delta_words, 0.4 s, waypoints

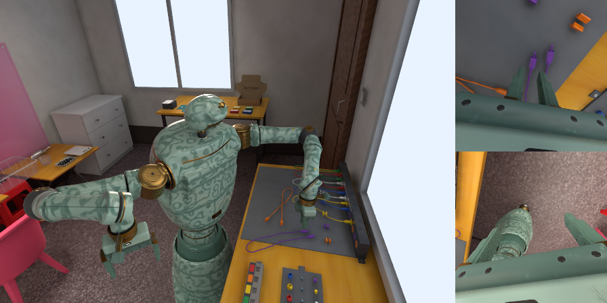R -287 601 460, 0 100 1, -91 1 -42, 110. L 289 805 791, -1 100 1, -3 1 -100, 23. Base. Camera 860, -2 48 88, 100 5 0

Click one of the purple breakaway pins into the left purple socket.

R right 0 L down 39 near 1 ccw 1 B500500500
